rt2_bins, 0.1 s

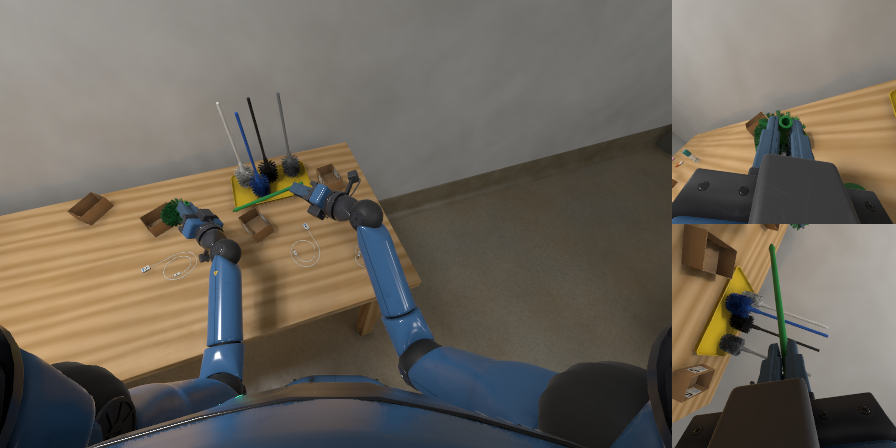R 589 102 1105, 60 75 -27, -19 46 87, 9. L 592 436 1025, 71 70 -6, 49 -55 -68, 15. Base. Head 0 55. Camera 102 0 1641, 57 0 -82, 0 -100 0

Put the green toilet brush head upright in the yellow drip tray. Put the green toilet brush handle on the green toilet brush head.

0 127 130 139 126 111 127 255 137 112 127 139 135 112 255 128 128 128 128 128
